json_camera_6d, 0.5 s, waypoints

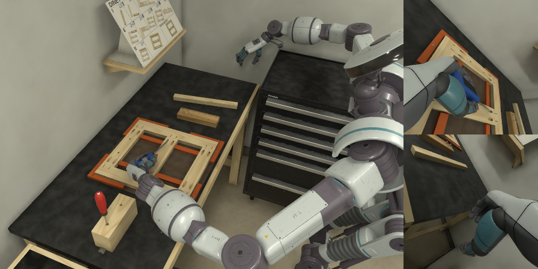R 272 -429 2104, -18 59 79, -95 11 -30, 65, tips 21 15 153, 30 100 155, 6 100 155. L -228 101 1500, 31 -41 86, 91 -15 -40, 35, tips 20 -30 153, 29 -86 155, 7 -85 153. Base. Camera 1154, 3 -75 -66
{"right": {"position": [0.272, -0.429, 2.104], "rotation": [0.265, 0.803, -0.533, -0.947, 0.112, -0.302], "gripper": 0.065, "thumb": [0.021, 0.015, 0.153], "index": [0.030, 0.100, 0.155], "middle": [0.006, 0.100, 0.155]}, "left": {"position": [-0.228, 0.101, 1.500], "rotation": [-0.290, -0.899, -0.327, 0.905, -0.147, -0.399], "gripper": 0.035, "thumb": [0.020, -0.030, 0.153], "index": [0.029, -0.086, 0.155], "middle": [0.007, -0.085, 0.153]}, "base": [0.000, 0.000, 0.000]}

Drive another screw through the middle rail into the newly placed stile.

{"right": {"position": [0.272, -0.429, 2.107], "rotation": [0.265, 0.802, -0.535, -0.947, 0.111, -0.303], "gripper": 0.065, "thumb": [0.021, 0.015, 0.153], "index": [0.030, 0.100, 0.155], "middle": [0.006, 0.101, 0.155]}, "left": {"position": [-0.219, 0.095, 1.517], "rotation": [-0.287, -0.901, -0.325, 0.906, -0.145, -0.398], "gripper": 0.020, "thumb": [0.023, -0.068, 0.140], "index": [0.029, -0.063, 0.148], "middle": [0.007, -0.069, 0.147]}, "base": [0.000, 0.000, 0.000]}
